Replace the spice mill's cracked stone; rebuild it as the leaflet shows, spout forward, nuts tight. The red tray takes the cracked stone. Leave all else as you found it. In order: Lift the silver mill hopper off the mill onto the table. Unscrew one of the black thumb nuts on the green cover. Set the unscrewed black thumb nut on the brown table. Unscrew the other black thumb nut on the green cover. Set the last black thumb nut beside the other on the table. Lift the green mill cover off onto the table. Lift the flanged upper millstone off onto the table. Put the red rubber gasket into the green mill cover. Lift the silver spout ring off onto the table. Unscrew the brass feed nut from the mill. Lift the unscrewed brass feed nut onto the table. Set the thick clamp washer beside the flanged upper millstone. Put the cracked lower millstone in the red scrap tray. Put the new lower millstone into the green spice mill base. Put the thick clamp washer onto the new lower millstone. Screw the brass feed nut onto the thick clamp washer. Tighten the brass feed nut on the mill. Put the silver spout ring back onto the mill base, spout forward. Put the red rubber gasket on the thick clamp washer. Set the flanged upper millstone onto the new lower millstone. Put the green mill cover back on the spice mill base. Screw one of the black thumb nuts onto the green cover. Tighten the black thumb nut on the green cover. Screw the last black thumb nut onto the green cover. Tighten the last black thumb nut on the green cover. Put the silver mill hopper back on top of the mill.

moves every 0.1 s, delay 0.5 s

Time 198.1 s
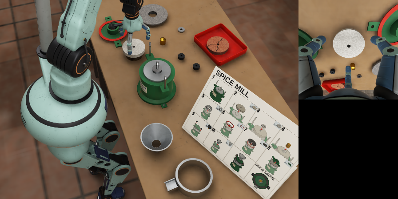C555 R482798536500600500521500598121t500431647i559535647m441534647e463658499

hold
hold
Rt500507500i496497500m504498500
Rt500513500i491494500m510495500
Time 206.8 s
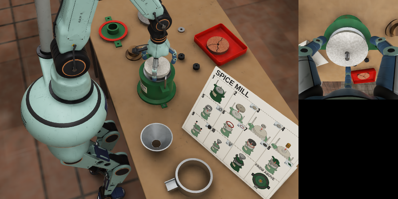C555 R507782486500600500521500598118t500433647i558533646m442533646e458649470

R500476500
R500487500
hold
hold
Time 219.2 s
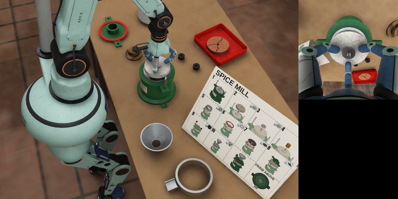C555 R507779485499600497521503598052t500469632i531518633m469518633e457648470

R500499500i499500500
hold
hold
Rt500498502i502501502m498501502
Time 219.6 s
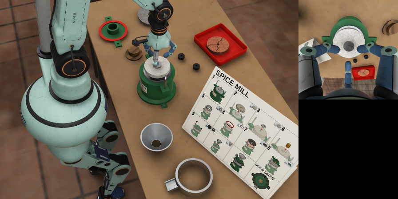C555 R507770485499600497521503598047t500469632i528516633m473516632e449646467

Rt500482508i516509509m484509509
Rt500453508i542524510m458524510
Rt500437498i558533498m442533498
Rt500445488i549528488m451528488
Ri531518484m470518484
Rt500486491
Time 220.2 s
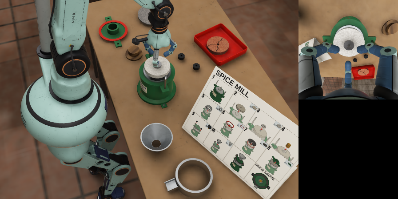C555 R507769485499600497521503598047t500468633i527516633m472516633e449646467

hold
hold
R500491500t500511509i490494507m510494508
R501482502t500512510i488493508m511493508
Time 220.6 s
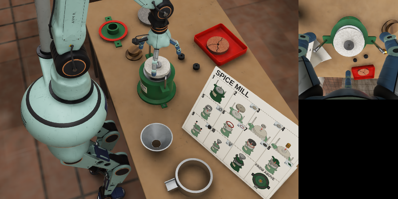C555 R507769485499600497521503598142t500405636i582547638m417547638e449646467

R501477511t500511509i490494507m511494508
R502477522t500512508i491495507m507496505
R505481535501500500500t500511508i490494508m511494508
R506487546t500510507i490494508m510494508
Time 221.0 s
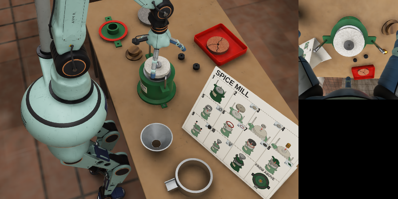C555 R507769485499600497521503598142t500391627i596555629m407554630e449646467

R506493550t500509505i489494507m510494506
R506498552t500509503i489494504m511493503
R507504552502500500500t500508501i489494502m512493501
R507510550t500505500i489494500m510494500
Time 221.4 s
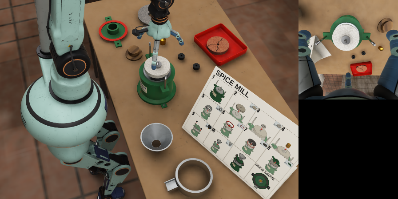C555 R507760490499600497521503598142t500405639i584548637m418547639e444645466

R506515549t500504500i490494500m509495500
R505521548t500508500i490494500m509495500
R505528545t500510500i490494500m510495500
R505533540502500499500t500509500i490494500m509495500
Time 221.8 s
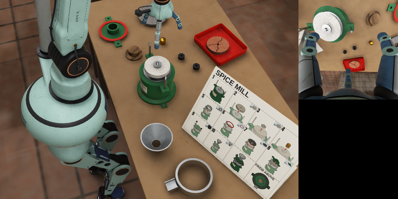C555 R510756511499600497521503598142t500419646i571541646m431540647e451646471

R505538534t500508500i490494500m509494500
R504542528t500508500i490494500m510494500
R503547522t500509500i490494500m510494500
R502549517t500509500i490494500m510494500
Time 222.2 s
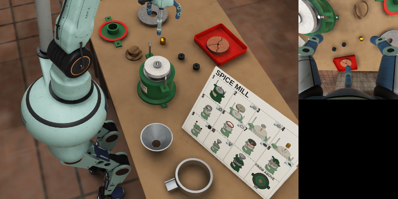C555 R513762533499600498521502598120t500427647i557533647m444532647e461652484

R502547511t500510500i490494500m510494500
R501542505t500509500i489494500m511494500
R500531502t500510500i491495500m506497500
R500519500t500512500i495497500m505497500
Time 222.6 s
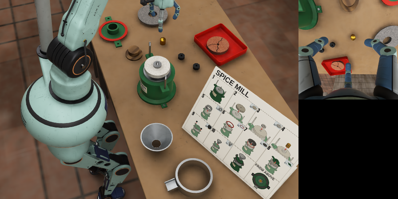C555 R515778548500600499521501598094t500438647i545526647m455526647e471662498

R500509500t500512500i497498500m504498500
Rt500509500m501499500
R500501500t500503499i494497498m507496498
Rt500505500i499500500m501500500
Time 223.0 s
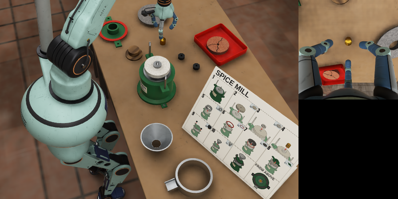C555 R516798554500600499521501598068t500450647i533519647m467519647e478673508

Rt500504499i496498499m505497499
Rt500503500i502501501m498501501
Rm498501500
hold
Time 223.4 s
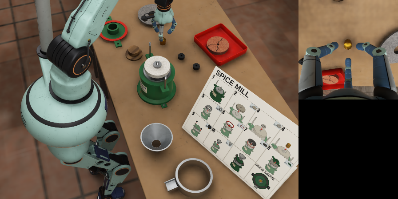C555 R516804554500600499521501598050t500464647i527516647m472516647e480675510

hold
hold
hold
R501507499
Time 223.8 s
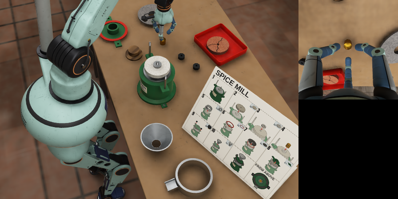C555 R516804554500600500521500598042t500469646i524514646m476514646e480676510

R502515498
R502521499
R501524500
R500520500501499500500
R500513500
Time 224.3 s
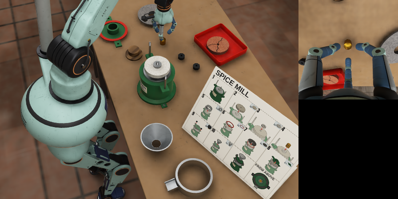C555 R516804554500600500521500598046t500469646i526515647m473516646e480676510

R499506500500500500500
R500502500
hold
hold
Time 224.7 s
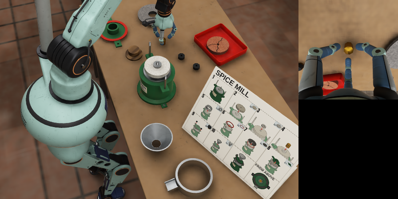C555 R517812554500600499521501598046t500469646i526515647m473516646e483681513

Rt500506500i494497500m505497500
Rt500512500i489494500m510494500
Rt500512500i489494500m510494500
Ri495497500m509495500
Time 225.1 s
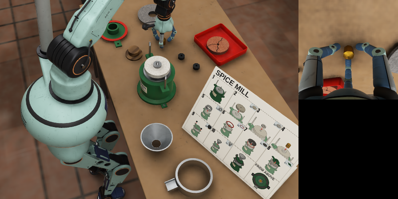C555 R517816554500600500521500598046t500469647i526515647m473516646e484683514

Rt500505500m505497500
Rt500504498i494496497m504498498
Rt500510495i485491492m512493493
Rt500514493i480488489m517490490
hold
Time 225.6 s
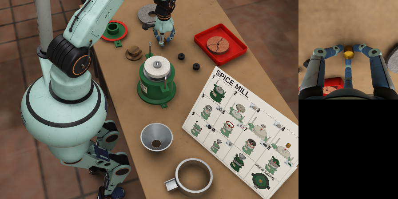C555 R517816554500600500521500598027t500479647i518511647m481511647e484683514

Ri482489490
Rm517492491
hold
hold
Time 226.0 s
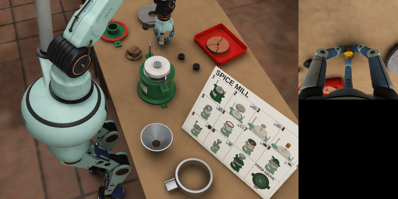C555 R517816554500600500521500598022t500482646i516510647m483509646e484683514

R500489500
R500476499
R499463496500497500500
R498453493500494500500t500514493i481488489m518492490
R498450487500490500500t500516492i479487487m521491488
R498453481500486500500t500517491i477486485m523490486
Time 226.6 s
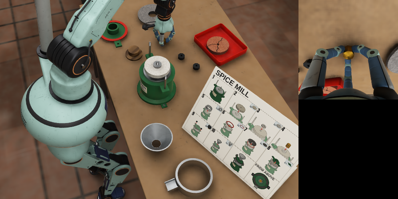C555 R517816554500600500521500598021t500482646i516510647m483509646e484683514

R497459477499483500500t500518491i476485484m523489486
R497466476499483501500
R497471476499482501500
R497476477500482500500
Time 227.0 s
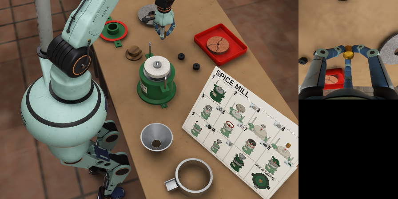C555 R516801552500600500516500599021t500482646i516510647m483509646e479673508

R497479476500482500500
R497482476499482500500
R497484476499482500500
R496486476499482500500
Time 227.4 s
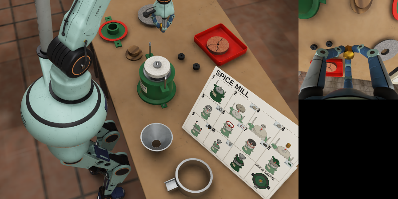C555 R515783543500600500493500600020t500482646i516509647m484509646e471661496

R496487476499482500500
R497488476500482500500
R497490476500482500500
R497491476499482500500
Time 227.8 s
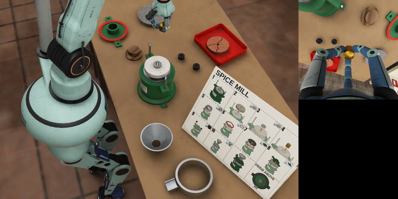C555 R513773532500600501466499594020t500482646i516509647m484509646e465654486

R497492476499482500500
R497493476499482500500
R496494476499482500500m523490486
R497495476500482500500
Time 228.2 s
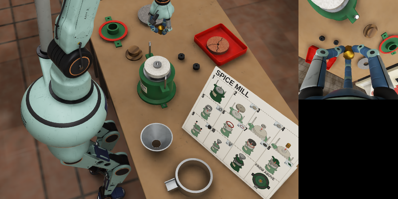C555 R512767522500600501441500581020t500482646i516509647m484509646e459650479

R497497476500482500500
R496498476499482500500
R496499477499482500500
R497500477499482500500
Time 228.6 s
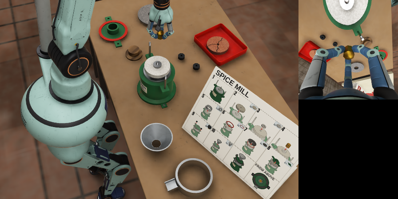C555 R510764511500600500421500562020t500482646i516509647m484509646e454647473

R497502476500482500500
R497505476500483500500
R498509480499488500500
R498512485499493500500
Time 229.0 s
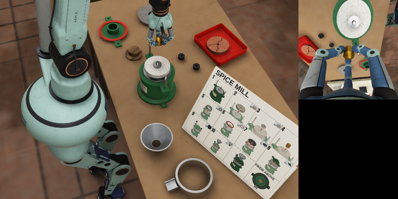C555 R508763500500600501407500538020t500482646i516509647m484509646e448646468

R499512492500494500500
R499510497500494500500
R500505499499496500500
R500501500
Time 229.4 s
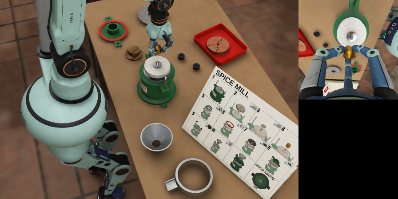C555 R507764490500600501401500511020t500482646i516509647m484509646e445645466

hold
hold
R500500500m523491487
R500502500
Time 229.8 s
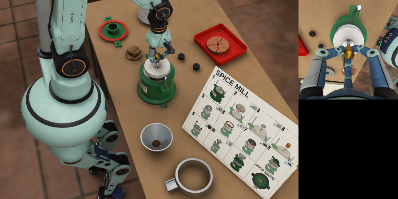C555 R506769486500600501400500501020t500482646i516509647m484509646e447645467

R501504499
R501504499
R500504500
R499505500
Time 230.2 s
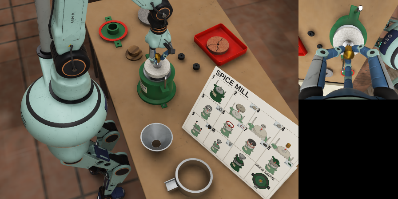C555 R506769486500600500400500500020t500482646i516509647m484509646e448645467

R500505500
R500505500
R500504500
R500504500
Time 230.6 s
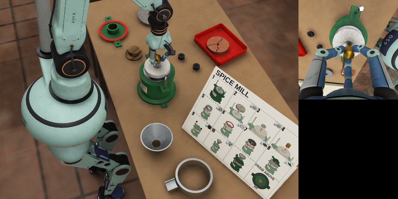C555 R507771486500600500400500500020t500483646i516509647m484509646e449646467

R499504500
R500499500
hold
hold
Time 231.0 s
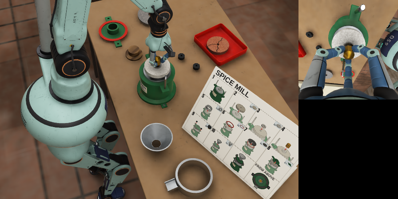C555 R507773486500600500400500500020t500482646i516509647m484509646e451646468

hold
hold
hold
R500500500501523500500
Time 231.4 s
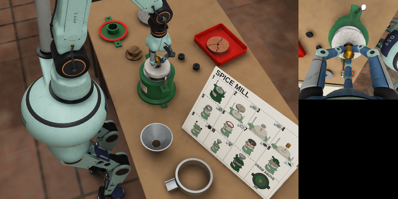C555 R507773486500600500400500500020t500483646i516509647m484509646e451646468

R500500499501546500500
R500500499500553500500
R500500500499554500500
R500500500500554500500
R500500499500554500500
R501500499500554500500
R501500499500554500500
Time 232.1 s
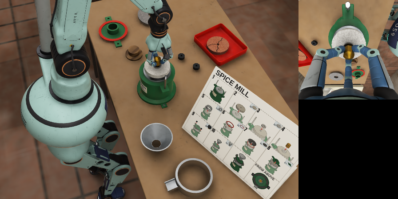C555 R507773486500600501406500534020t500483646i516509647m485510646e451646468

R500500499500554500500t501517491i474487484m522489487
R500500499500555500500
R500500500500555500500t501517491i473488484m521487487
R500500499500555500500
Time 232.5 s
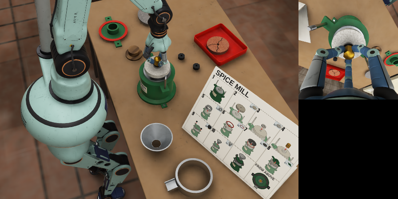C555 R507774485500600500461500592020t500483646i517509647m485510646e451646468

R501500499500555500500
R501500499500554500500
R500500499500554500500
R500500499499554500500
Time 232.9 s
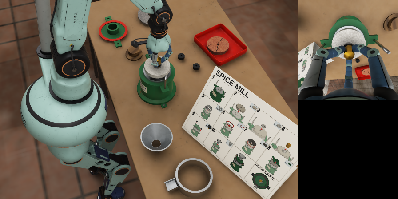C555 R506774485500600500541500591020t500483646i518509647m486511646e451646468

R500500499499555500500
R500500499500555500500t501517491i472488484m520489488
R500500499500555500500t501517491
R500500499500555500500t501517491
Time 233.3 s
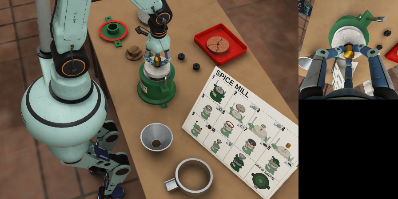C555 R506774485499600500595500531020t500483646i517509647m486510646e451646468

R500500499499554500500t501518491
R500500499499554500500t501518491i472489484
R500500499500554500500t501518491
R500500499500555500500t501518491
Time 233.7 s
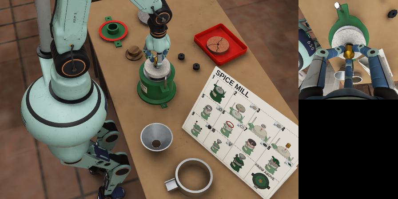C555 R506774485500600500587501451020t500482646i517509647m486510646e451646468

R500500499500555500500t501518490i473488483m521489487
R500500499500554500500t501518491
R500500499500555501500t501518491
R500500499500551501500t501518491i473487483m522490487
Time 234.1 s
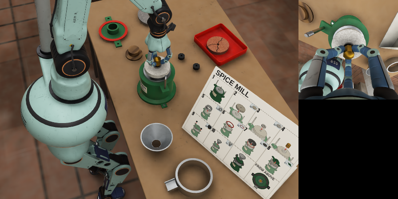C555 R506774486500600500523500403020t500482646i517509647m485509646e451646468

R500500499500532500500t501518491
Rt501517491
Rt501517491i474487484
Rt501518491m522491487
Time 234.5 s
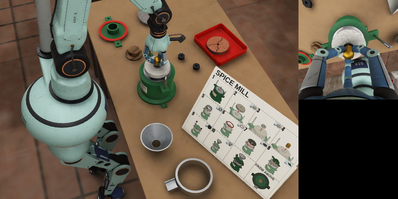C555 R506774486500600500444500417020t500482646i516509646m484508646e451646468

R499500500t501513494i480490489m517493491
Rt500505498i493496497m506497497
R499500500500498500500t500499500i501500500m499500500
Rt500497500i503502500m498501500
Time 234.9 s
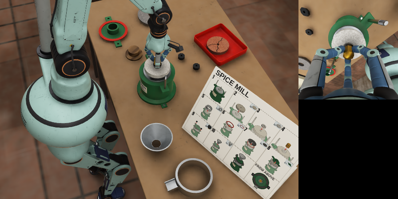C555 R506774486500600501411500454020t500482646i515510646m484508646e451646468

R500500500500495500500t500495500i504503500m496503500
R500500500500478500500t500494500i505503500m495504500
R500500499500460500500m496504500
R499500499500452500500t500498500
R499500499500449500500i501500500
R500500500500449500500
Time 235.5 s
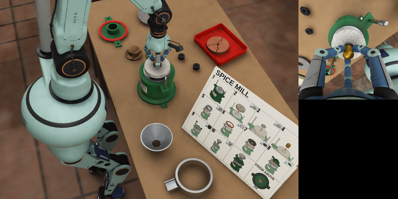C555 R506774486500600500412500452025t500480646i518511647m482508646e451646468

R500500500500448500500
R500500499500449500500
R500500499500449500500
R500500499500448500500
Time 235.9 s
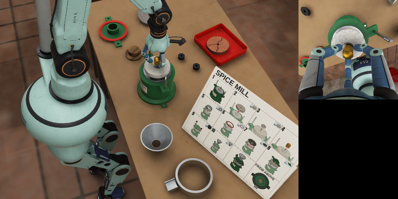C555 R506774485500600500447500415036t500474646i522513647m477513646e451646468

R501500500500449500500
R501500500500448500500
R501500500500448500500
R500500499500448500500
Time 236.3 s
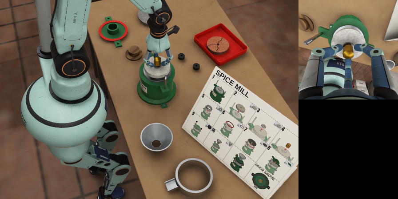C555 R506774485500600500522500402036t500474646i522513647m477513646e451646468

R500500499500448500500
R501500500500448500500
R501500501500449500500
R501500501500448500500
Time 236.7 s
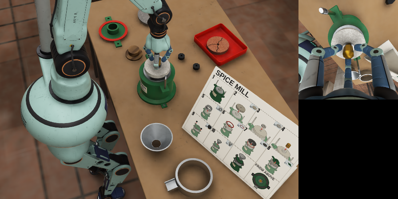C555 R506774485500600500585500447036t500474646i522513647m477513646e451646468

R501500500500448500500
R501500500500449500500
R500500500500448500500
R500500501500448500500
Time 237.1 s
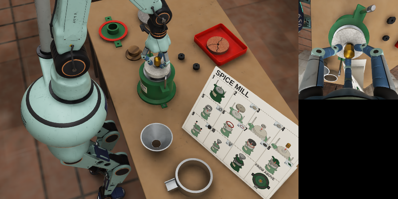C555 R506774485500600500597500524036t500474646i522513647m477513646e451646468

R500500501500449500500
R500500501500448500500
R500500500500448500500
R500500500500447500500
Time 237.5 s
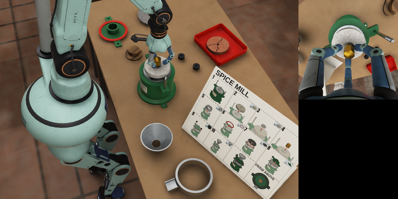C555 R507774485500600500552500586036t500474646i522513647m477513646e451646468

R500500501500448500500
R499500501500448499500
R499501500500448499500
R499500500500448500500
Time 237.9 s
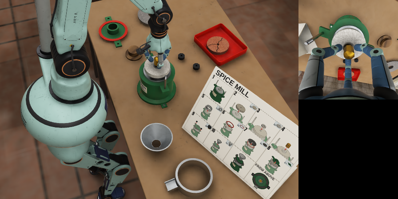C555 R507774485500600500476500597036t500474646i522513647m477513646e451646468

R500500500500452500500
R500500500500471500500
R499500500500490500500
hold
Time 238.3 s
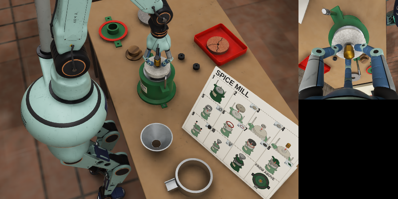C555 R507774486500600500414500551036t500474646i522513647m477513646e451646468

R500500500
Rt500506500i495497500m504498500
R500500500500501500500t500510500m509495500
R500500500500502500500t500505500i495497500
